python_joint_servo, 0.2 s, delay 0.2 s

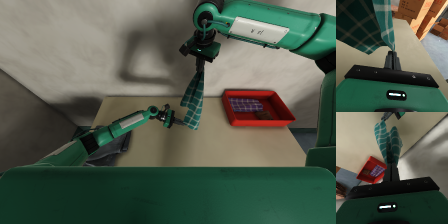R joints 104 34 -88 105 -89 100 -69, 576 -139 517, 18 -14 -97, 64 77 1, 2. L joints 37 22 -67 84 113 -46 -81, 498 -96 168, -17 -93 -33, -98 18 1, 2. Torso joints 836. Base. Head 0 54. Camera 129 0 816, 58 0 -82, 0 -100 0
right.servo_j([1.810, 0.587, -1.537, 1.840, -1.560, 1.751, -1.208])
right.gripper.move(0.002)
left.servo_j([0.649, 0.390, -1.170, 1.459, 1.971, -0.811, -1.410])
left.gripper.move(0.002)
torso.move(0.836)
base.move(0.000, 0.000, 0.000)
head.move(0.001, 0.951)

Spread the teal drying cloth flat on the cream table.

right.servo_j([1.803, 0.574, -1.553, 1.784, -1.517, 1.761, -0.968])
left.servo_j([0.673, 0.512, -1.288, 1.693, 1.788, -0.616, -1.133])
left.gripper.move(0.003)
head.move(-0.002, 0.952)
